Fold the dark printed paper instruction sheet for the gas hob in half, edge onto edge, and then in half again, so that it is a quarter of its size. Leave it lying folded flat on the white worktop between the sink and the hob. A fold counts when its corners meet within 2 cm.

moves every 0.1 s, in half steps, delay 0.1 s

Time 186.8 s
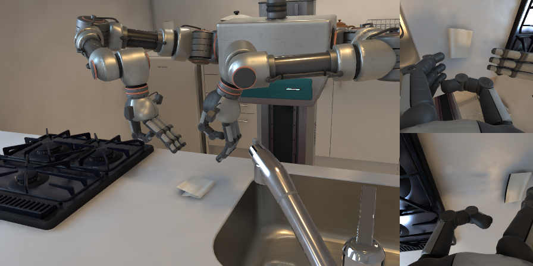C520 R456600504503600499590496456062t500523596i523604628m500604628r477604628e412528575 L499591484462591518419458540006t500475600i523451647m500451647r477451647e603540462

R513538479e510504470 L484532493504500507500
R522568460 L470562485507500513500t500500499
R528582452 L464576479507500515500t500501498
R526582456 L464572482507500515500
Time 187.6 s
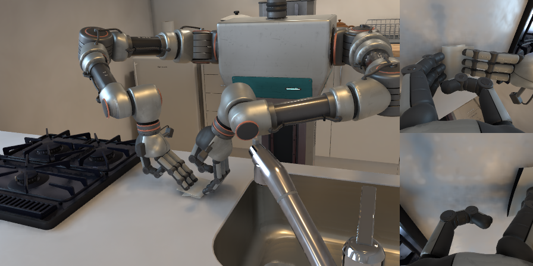C520 R463622493503600499590497456062t500523596i523604628m500604628r477604628e417536559 L490611480452584524425446537006t500475599i523451647m500451647r477451647e601557462

R499512499
R500506500 Lt500499502
R503502500 Li500499500m500499500
R506502497 Li500498500m500498500r500499500
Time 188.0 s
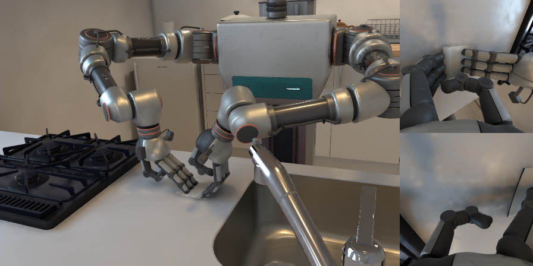C520 R463624493504600499590496456063t500523596i523604628m500604628r477604628e417538559 L490612480452584524425446537006t500475600i523451647m500451647r477451647e601558462

R507502496 Lt500500499r500498500
R506502497 Lt500501498i500498500
R506502497 L500502500
Li500498499r500499499
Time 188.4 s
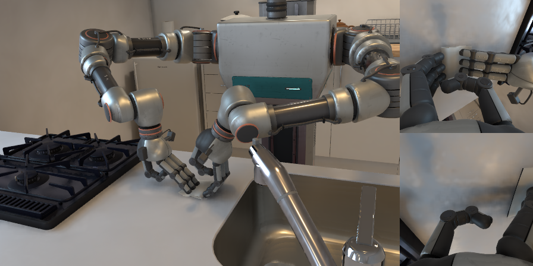C520 R464624493504600498590496456062t500523596i523604628m500604628r477604628e418538558 L490612480452584524424446537006t500475600i523450647m500451647r477450647e601558462

R503502497 Lm500500499
Li500499499
Lt500500501r500501500
Lt500499501i500501501m500501500r500501501
Lt500499502i500502502
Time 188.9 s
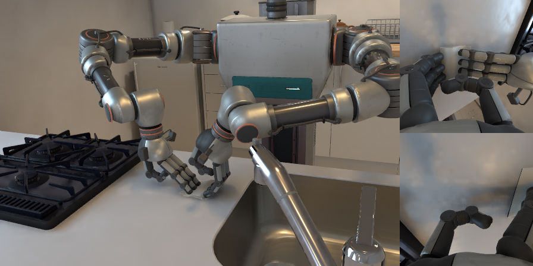C520 R465624492504600498590496456062t500523596i523604628m500604628r477604628e418538558 L490612480452584524424446537007t500475600i523450646m500450646r477450646e601558462

R501502499 Li500503503m500501501r500502502
R504502499 L500504500
R506502497 Lt500500499i500503502r500501501
R507502496 L497504500501500501500t500501498i500503500r500500499
R507502496 L496504501i500502499r500500498
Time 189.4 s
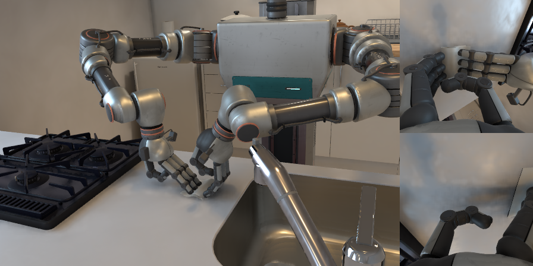C520 R465624492504600498590496456062t500523596i523604628m500604628r477604628e418538557 L491612480452584523424446537006t500474601i523452648m500451647r477451648e601558462

R506502494 Li500498498r500498498
Li500495497r500499498
R501502499 Li500495497
Lt500500501i500499499m500499500r500501501
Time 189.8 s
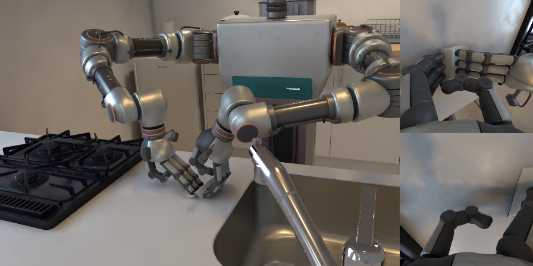C520 R467624492504600498590496456062t500523596i523603628m500604628r477604628e419538556 L490612480452584524424446537007t500475599i523451646m500451647r477450646e601558462

Lt500499501i500501501
L500502500t500499502i500502502
L504494496504500507500t500499502m500501500
R501504499 L508484494507500513500i500502501r500502501
